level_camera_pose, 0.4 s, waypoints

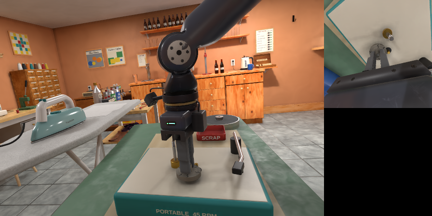R 29 200 369, 0 100 0, 44 0 90, 15. Base. Camera 303, -2 20 98, 99 12 0
R507550342500600500544500590015 B500500500

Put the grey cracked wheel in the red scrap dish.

R508539343500600500544500590000
